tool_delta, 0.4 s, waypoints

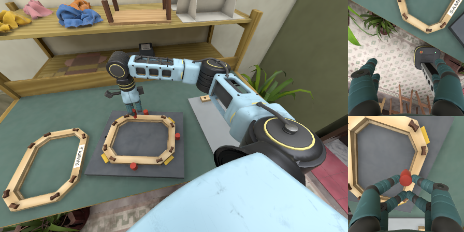R -173 433 376, 1 100 0, -25 0 97, 18, tips 19 -17 130, 19 17 130, -19 6 127, -19 -4 127. L -472 326 -95, 0 100 0, 78 0 62, 112, tips 19 66 131, 19 -66 131, -19 -66 131, -19 66 131. Base. Head -39 52. Camera 1429, 0 79 62, 100 0 0

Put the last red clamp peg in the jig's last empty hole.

R645468513500501500485t500521491i500468482m500479487r500521486 L500500500 B500500500
